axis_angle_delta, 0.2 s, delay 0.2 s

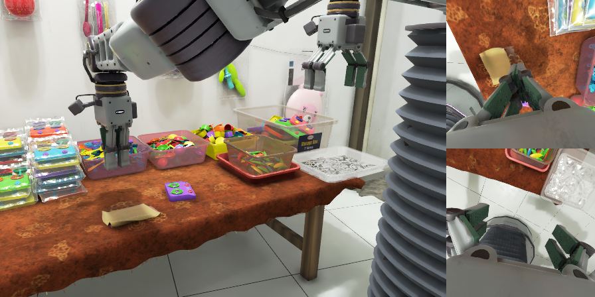R 507 -22 630, 0 0 -100, 0 -100 0, 112. L 726 406 466, 0 0 -100, 99 13 0, 0. Camera -24 567 724, 83 -48 -30, -50 -87 1

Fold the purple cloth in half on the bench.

right position: 0.0 0.0 0.0; rotation: 0.20 -0.97 -0.11 0.1
left position: -5.5 -0.5 -3.6; rotation: 0.09 -0.02 -1.00 1.0; gripper: 0.0
